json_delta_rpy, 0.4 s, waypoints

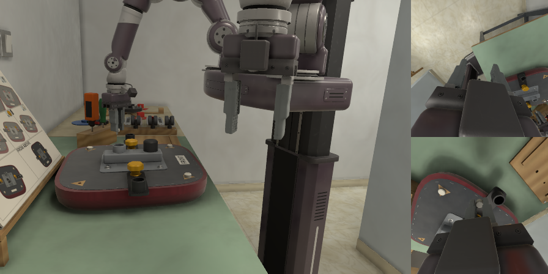R 387 -334 925, 0 -1 -100, -79 -62 1, 17. L 298 404 1073, 0 1 -100, 70 -71 0, 58. Base. Camera 536 764 1156, -40 -89 -23, -92 40 4

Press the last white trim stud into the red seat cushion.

{"right": {"position": {"x": 57.7, "y": 138.5, "z": 12.6}, "rotation": {"roll": 0.7, "pitch": -0.1, "yaw": -0.5}, "grip": 0.00}, "left": {"position": {"x": 0.2, "y": 0.3, "z": -0.1}, "rotation": {"roll": -0.1, "pitch": 0.0, "yaw": 0.0}}, "base": {"forward": 0.1, "left": 0.0, "turn_left": 0.0}}
